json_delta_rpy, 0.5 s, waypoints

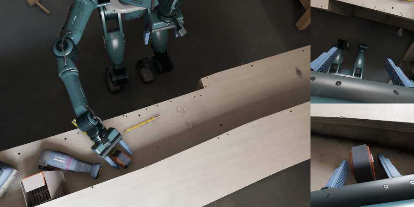R 740 -327 37, 70 43 -57, 52 -85 0, 68. L 410 -75 292, 0 0 -100, 0 -100 0, 110. Camera 999 -440 1241, -33 24 -91, 35 93 12

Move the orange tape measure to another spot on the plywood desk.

{"right": {"position": {"x": -0.1, "y": 0.0, "z": 1.1}, "rotation": {"roll": -0.1, "pitch": 0.0, "yaw": -0.1}, "grip": 0.53}, "left": {"position": {"x": -0.1, "y": -0.1, "z": 0.0}}}
